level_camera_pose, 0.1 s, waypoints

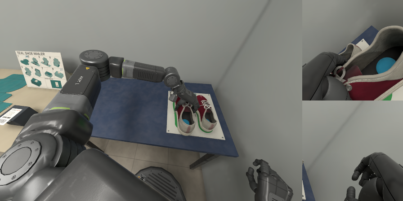R 385 472 72, 41 54 73, 26 -84 48, 5, tips 18 32 107, 18 61 108, 6 43 74, -10 40 66, -21 39 59. L 178 456 330, 0 100 0, -98 0 21, 73, tips 17 3 125, 21 -83 125, 4 -86 125, -12 -88 121, -28 -90 109. Base. Head 29 46. Camera 605, -2 75 66, 100 3 0
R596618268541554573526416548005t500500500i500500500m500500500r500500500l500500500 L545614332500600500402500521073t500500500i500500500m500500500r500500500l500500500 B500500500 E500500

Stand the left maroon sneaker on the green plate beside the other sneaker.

R596618268540555574526416548005 L550625342500600499402500517058t499467500i500518498m500510499r500505500 E499500
